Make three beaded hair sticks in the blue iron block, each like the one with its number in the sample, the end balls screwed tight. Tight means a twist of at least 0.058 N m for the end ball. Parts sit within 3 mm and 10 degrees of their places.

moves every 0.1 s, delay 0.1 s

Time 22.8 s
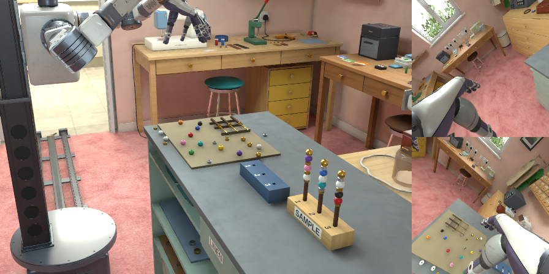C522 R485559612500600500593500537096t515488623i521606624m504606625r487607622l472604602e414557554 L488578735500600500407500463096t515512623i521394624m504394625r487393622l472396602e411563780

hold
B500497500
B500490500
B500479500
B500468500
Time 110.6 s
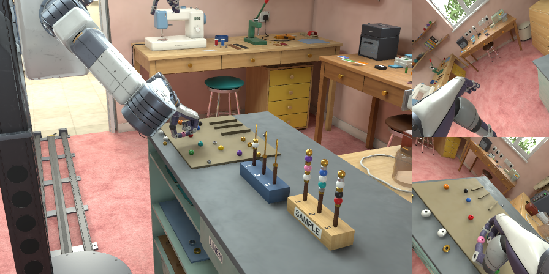C522 R485636596500600500578500562004t518532606i518560607m507544564r490541558l479541553e472579497 L458549723500600500422500437096t515512623i521394624m504394625r487393622l472396602e368537732

R533470463
R536472460
R537473460
R536473462500499500500
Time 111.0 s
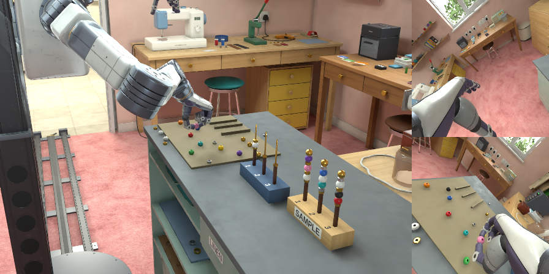C522 R497624583500600500578500562004t518532606i519560608m507545564r490542557l479541552e471564485 L458549723500600500422500437096t515512623i521394624m504394625r487393622l472396602e368537732

R536473461
R536473461
R536474461
R537473461
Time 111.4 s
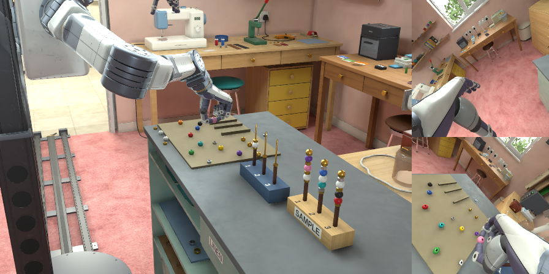C522 R511614569500600500577500563004t518532606i519560608m507545564r490542557l479541552e465551476 L458549723500600500422500437096t515512623i521394624m504394625r487393622l472396602e368537732

R537473461
R537473461
R535474461
R533477464
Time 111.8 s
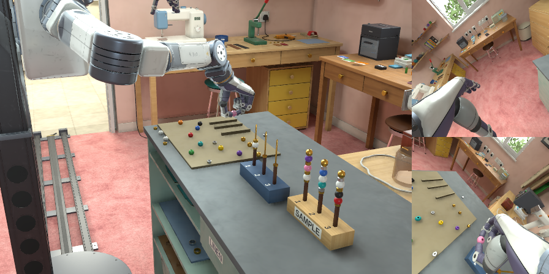C522 R525604554500600500578500563004t518532606i519560608m507545564r490542557l479541552e461543471 L458549723500600500422500437096t515512623i521394624m504394625r487393622l472396602e368537732

R529482469
R521495477
R513507485
R506515493
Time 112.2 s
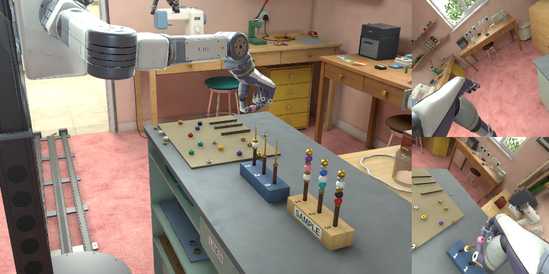C522 R537597543500600500577500563004t518532606i519560608m507545564r490542557l479541552e459541470 L458549723500600500422500437096t515512623i521394624m504394625r487393622l472396602e368537732

R502514498
R501509500
hold
hold
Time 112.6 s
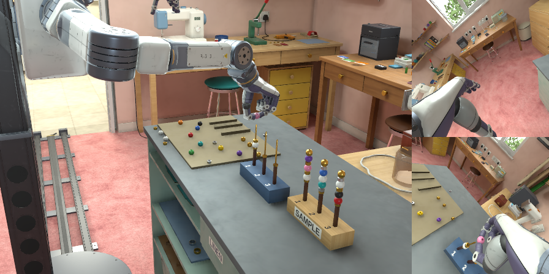C522 R538602541500600500578500563004t518532606i519560608m507545564r490542557l479541552e460542471 L458549723500600500422500437096t515512623i521394624m504394625r487393622l472396602e368537732

hold
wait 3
R499501500
R500503500
R500505500
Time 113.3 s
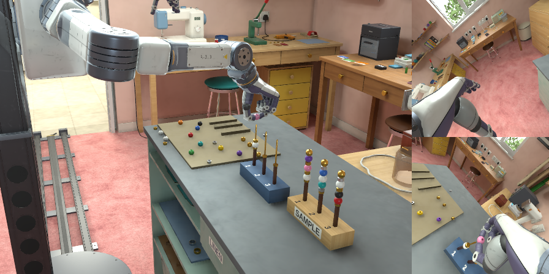C522 R538602541500600500578500563004t518532606i519560608m507545564r490542557l479541552e460542471 L458549723500600500422500437096t515512623i521394624m504394625r487393622l472396602e368537732

R500506500
R500506500
R500506500
R500505500
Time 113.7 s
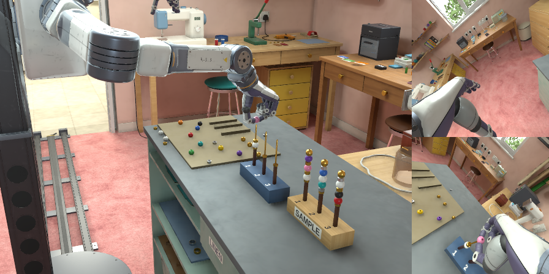C522 R538604541500600500578500563004t518532606i519560608m507545564r490542557l479541552e460543471 L458549723500600500422500437096t515512623i521394624m504394625r487393622l472396602e368537732

R500504500
R500503500
R500503500
R500503500
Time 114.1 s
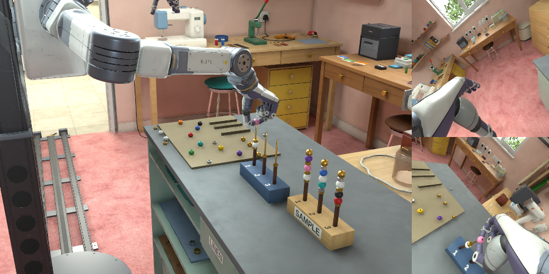C522 R538606541500600500577500563004t518532606i519560608m507545564r490542557l479541552e460543471 L458549723500600500422500437096t515512623i521394624m504394625r487393622l472396602e368537732

R500504500
R500505500
R500506500
R500507500
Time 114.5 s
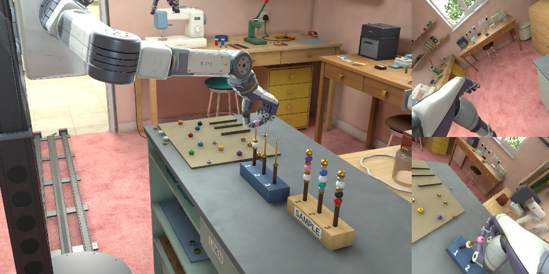C522 R538607541500600500577500563004t518532606i519560608m507545564r490542557l479541552e460543471 L458549723500600500422500437096t515512623i521394624m504394625r487393622l472396602e368537732

R500507500t499502499i501495497
R500506500
R500506500
R500506500i500496499
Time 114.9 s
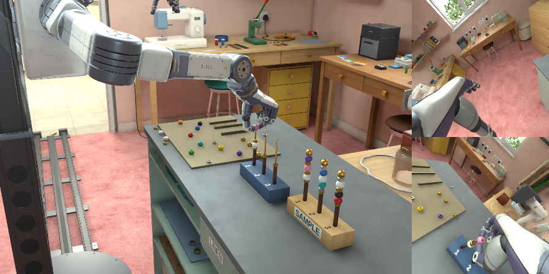C522 R538610541500600500578500563004t517532607i519559607m507545564r490542557l479541552e460544471 L458549723500600500422500437096t515512623i521394624m504394625r487393622l472396602e368537732

R499507501
R499507501
R499507501
R500506500
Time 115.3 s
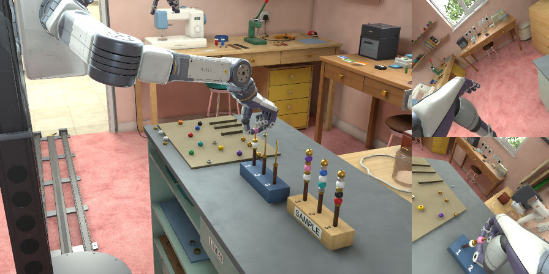C522 R538612541500600500578500563004t517532607i518559608m507545564r490542557l479541552e461545472 L458549723500600500422500437096t515512623i521394624m504394625r487393622l472396602e368537732

R500506500
R500506500
R500506501
R500506501
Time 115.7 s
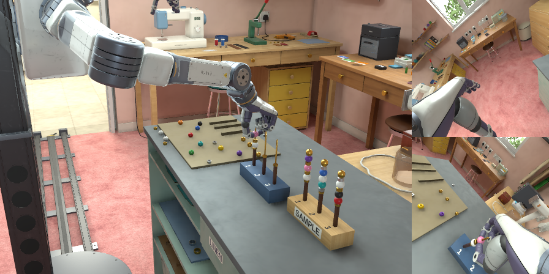C522 R538615541500600500578500563004t517532607i518559608m507545564r490542557l479541552e461545472 L458549723500600500422500437096t515512623i521394624m504394625r487393622l472396602e368537732

R500505501
R500504500t500501499i501498499
Rt499500500i500499500
Rt500498500i500502500
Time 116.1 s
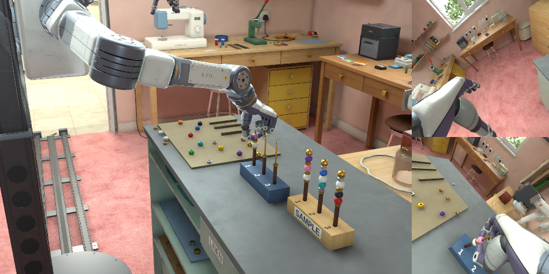C522 R538617542500600500578500563005t517532607i519560608m507545564r490542557l479541552e461546472 L458549723500600500422500437096t515512623i521394624m504394625r487393622l472396602e368537732

Rt500495500i499504500
Rt500492500i499508499m500499502r500500502l500500502
Rt500494500i499507500m500499505l500500503
Rt500498500m500499507r500499506l500499503
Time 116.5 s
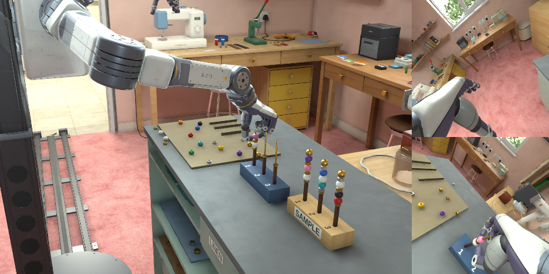C522 R538617542500600500578500563012t517527607i518564608m507544565r490542558l479541553e461546472 L458549723500600500422500437096t515512623i521394624m504394625r487393622l472396602e368537732

Rm500500506r500500504l500500503
Rm500500505r500500504l501498503
Rr500500502l501498503
Rr500500502l500499503
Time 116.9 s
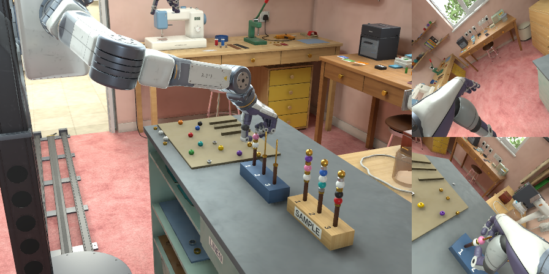C522 R538617542500600500578500563015t517525607i517568608m507543573r490541563l479540557e461546472 L458549723500600500422500437096t515512623i521394624m504394625r487393622l472396602e368537732

Rr500500502
Rr500499501l500500501
R500499500r500499501
R500494500
R500486500
R500472500
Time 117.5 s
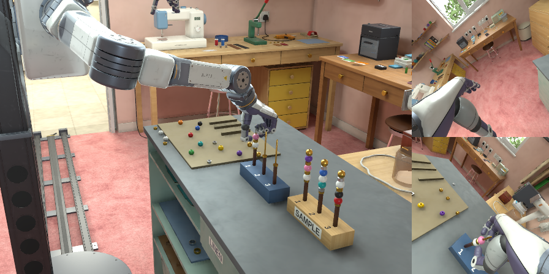C522 R538616541500600500578500563015t517525607i517568608m507543574r490540566l479539560e461546472 L458549723500600500422500437096t515512623i521394624m504394625r487393622l472396602e368537732

R498461501500499500500i500499500
R494457507500497500500t500503499i500497499m500500499r500500499l500500499
R488464515500495500500t500501500i500499500m499500500r499500500l501500500
R478483528500491500500t500503499i500498499m500500499r500500499l500500499
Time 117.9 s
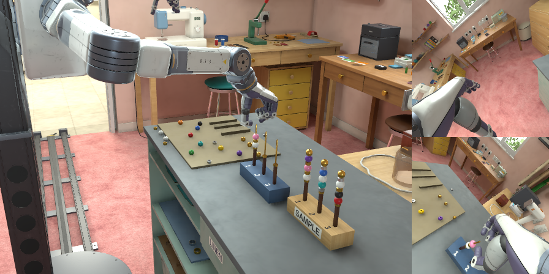C522 R537603542500600500577500564014t517526607i517567608m507543574r490540566l479539560e460543471 L458549723500600500422500437096t515512623i521394624m504394625r487393622l472396602e368537732

R469502538500487500500t500499500i500500501m500500501r500500501l500500501e505502503
R464515544500484501500t501500500e509506506
R463517546500484501500e512508508
R463517546500484500500
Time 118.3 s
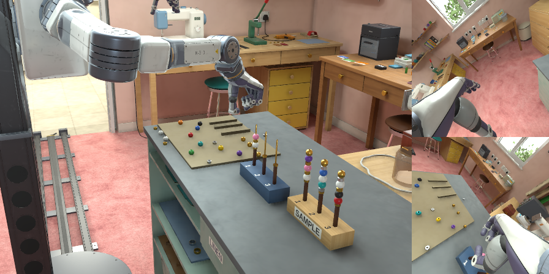C522 R527601554501600500566500575013t517527606i517567608m506543574r490540566l478539560e461543472 L458549723500600500422500437096t515512623i521394624m504394625r487393622l472396602e368537732

R463517546500484500500i500500499l500500499
R463517546500484500500t499500500
R463517545500484501500
R463517546501484500500
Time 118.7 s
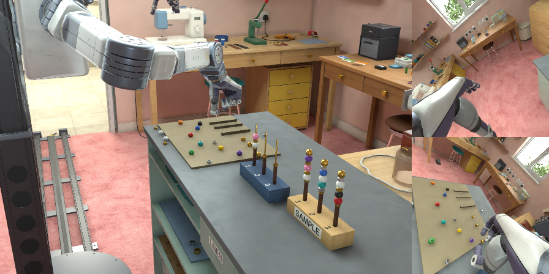C522 R513607571501600499549500587013t518527606i517567608m506543574r490540566l478539560e467548476 L458549723500600500422500437096t515512623i521394624m504394625r487393622l472396602e368537732

R463516545501485500500
R462516546500485500500
R463516545500485500500
R463516546500484500500e521525533
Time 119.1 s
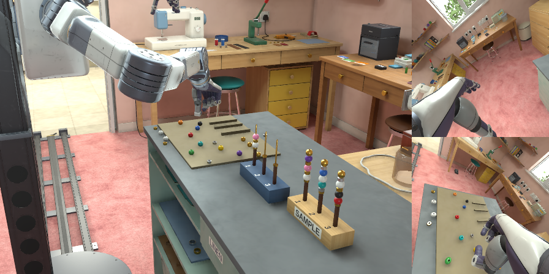C522 R500613586500600500533500594013t517527606i517567607m506543574r490540566l478539559e474557485 L458549723500600500422500437096t515512623i521394624m504394625r487393622l472396602e368537732

R464517545500484500500e521523538
R464517545500484500500
R463517546500484500500
R462516546500484500500
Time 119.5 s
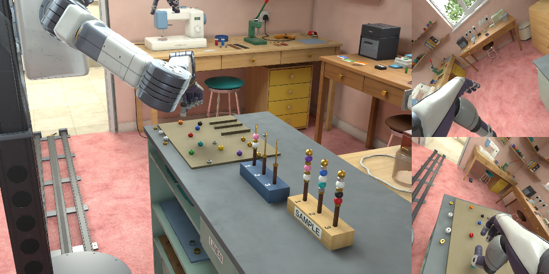C522 R484620605501600500510500599013t517527606i517567607m506543574r490540566l478539559e481566499 L458549723500600500422500437096t515512623i521394624m504394625r487393622l472396602e368537732

R463516545500484500500
R463516545500485500500
R464517544501485500500
R466517542501486500500
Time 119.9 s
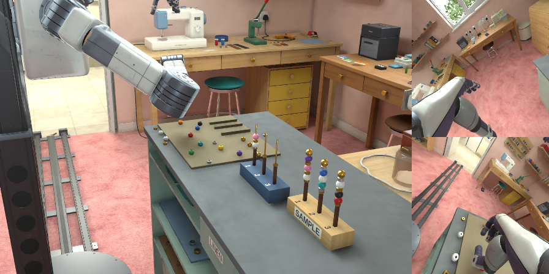C522 R469626622501600499489501599013t517527606i517567607m506543574r490540566l478539559e486576517 L458549723500600500422500437096t515512623i521394624m504394625r487393622l472396602e368537732

R470519536500487500500
R478522527500491500500
R485525517500494500500
R493523509
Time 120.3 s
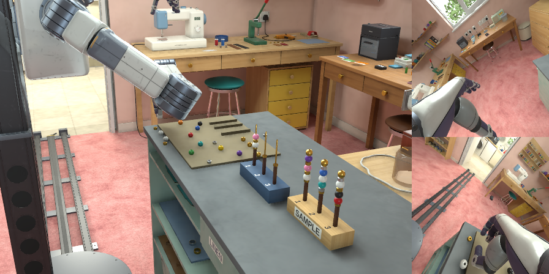C522 R457634636501600499473501596013t517527606i517567607m506543574r490540566l478539559e485583534 L458549723500600500422500437096t515512623i521394624m504394625r487393622l472396602e368537732

R497518504501498500500
R500511501
hold
hold
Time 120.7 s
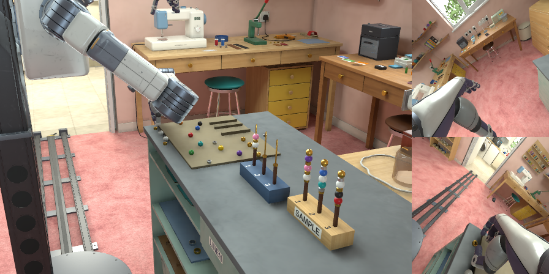C522 R456641638500600500470500595013t517527606i517567607m506543574r490540566l478539559e483586536 L458549723500600500422500437096t515512623i521394624m504394625r487393622l472396602e368537732

hold
hold
R500503499
R500507498
R500511498e499501499
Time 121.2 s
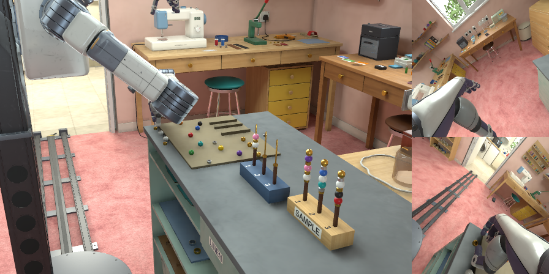C522 R456641638501600500470500595013t517527606i517567607m506543574r490540566l478539559e483586536 L458549723500600500422500437096t515512623i521394624m504394625r487393622l472396602e368537732

R500511499
R500511500
R500509501
R500506500
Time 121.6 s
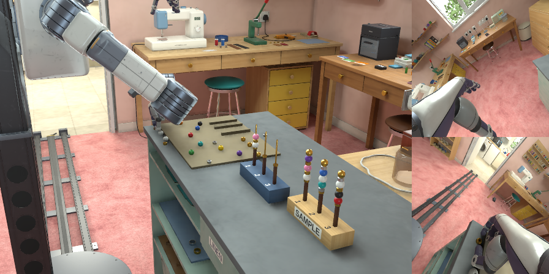C522 R456645638501600500470500595013t517527606i517567607m506543574r490540566l478539559e483587536 L458549723500600500422500437096t515512623i521394624m504394625r487393622l472396602e368537732

R500502500
hold
Rt500505500i500496501
hold
Ri501495500
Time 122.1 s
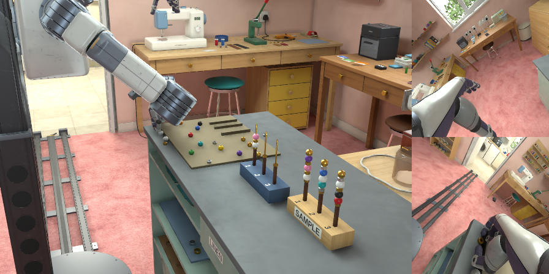C522 R456647638500600500470500595013t517527606i517567607m506543574r490540566l478539559e482588536 L458549723500600500422500437096t515512623i521394624m504394625r487393622l472396602e368537732

Ri501495500
Ri501495500
Rt500501500i500495500
Rt500503500i500495500
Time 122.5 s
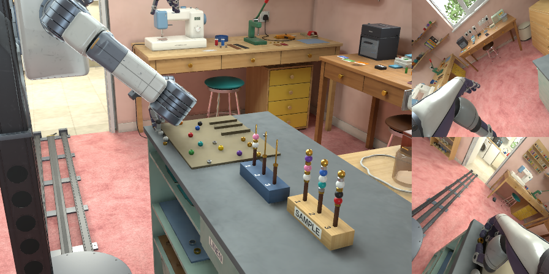C522 R456647638500600500470500595005t517532606i518561608m506543574r490540566l478539559e482588536 L458549723500600500422500437096t515512623i521394624m504394625r487393622l472396602e368537732

Rt501499500i500499500
Rt501502498i500498498m500500498r500500498l501500499
Rt501503498i501498498m500500497r500500497l501501497
Rt501505498i501497499m500500497
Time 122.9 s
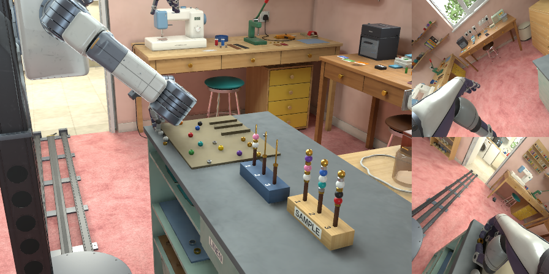C522 R456647638501600500470500595003t517532607i518558608m506543574r490540566l478539559e482588536 L458549723500600500422500437096t515512623i521394624m504394625r487393622l472396602e368537732

Rt500503499m500500497r500500497l501500497
Ri500496499m500500497r500500497l500500498
Rt500503499m500500497r500500497l500500498
Rm500500497r500500497l500500498
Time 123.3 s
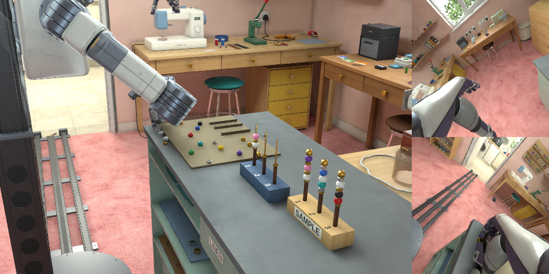C522 R456647638501600500470500595002t518534606i519557608m506544570r490540563l479539556e482588536 L458549723500600500422500437096t515512623i521394624m504394625r487393622l472396602e368537732

hold
R500498500m500500497r500501498l500501498
R500494500
R500486500
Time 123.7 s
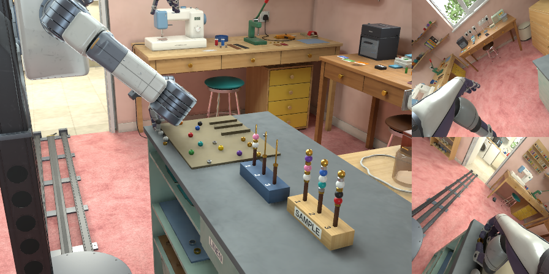C522 R456647638500600500470500595001t517534606i518557608m507544567r490540559l479539554e482588536 L458549723500600500422500437096t515512623i521394624m504394625r487393622l472396602e368537732

R501477500m500501499r499501499l500501499
R506470493500503500500
R516469481500507500500
R526472468500511500500
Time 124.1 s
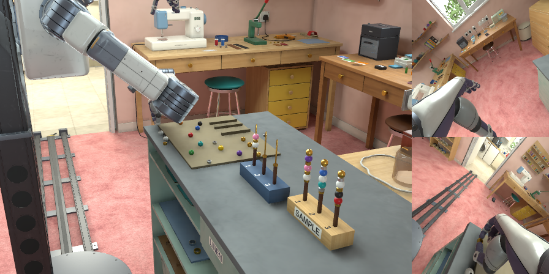C522 R456639637501600500471500596002t517534606i518557608m507544565r490541558l478541552e484585535 L458549723500600500422500437096t515512623i521394624m504394625r487393622l472396602e368537732

R532476460500514501500
R535480456500515501500
R537482455499515500500
R537482455499515500500
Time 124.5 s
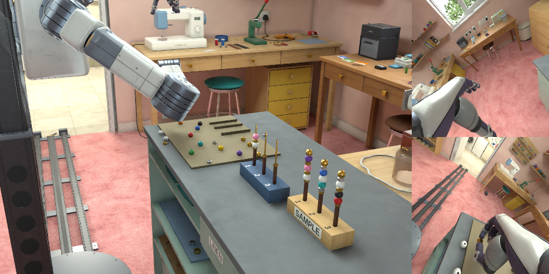C522 R467629624500600500487500599002t517534606i518557608m507545565r490542558l478541552e485578519 L458549723500600500422500437096t515512623i521394624m504394625r487393622l472396602e368537732

R537481455500516500500e490472454
R537481455500516500500
R536481455500515500500
R536481455500515500500
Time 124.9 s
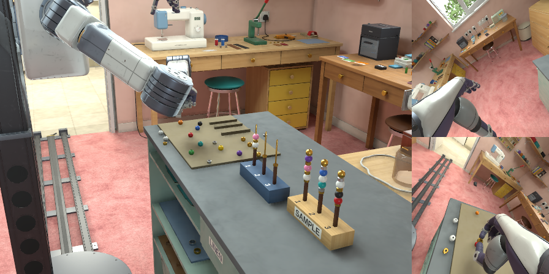C522 R480623609500600500505500600002t517534606i518557608m507545565r490542558l478541552e481568501 L458549723500600500422500437096t515512623i521394624m504394625r487393622l472396602e368537732

R536482455500515500500
R536482455499516500500
R537482456499516500500
R537481455500516500500
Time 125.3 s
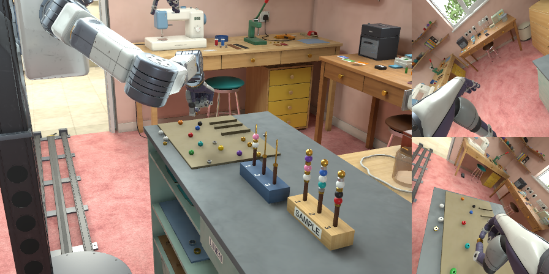C522 R496615590500600500527500596002t517534606i518557608m507545565r490542558l478541552e475558486 L458549723500600500422500437096t515512623i521394624m504394625r487393622l472396602e368537732

R537481455500515500500
R537481455500515500500
R537481456500515500500
R537481455500516500500
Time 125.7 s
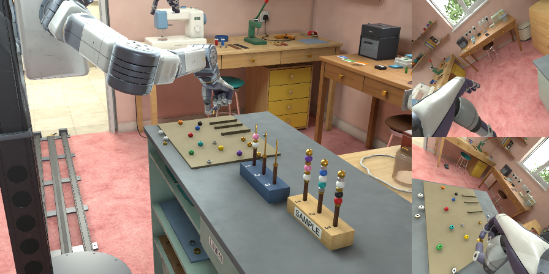C522 R510608574500600500546500589002t517534606i518557608m507545565r490542558l478541552e467549477 L458549723500600500422500437096t515512623i521394624m504394625r487393622l472396602e368537732

R536482455500516500500
R536481455499516500500
R536482455499515500500
R534483459500514500500
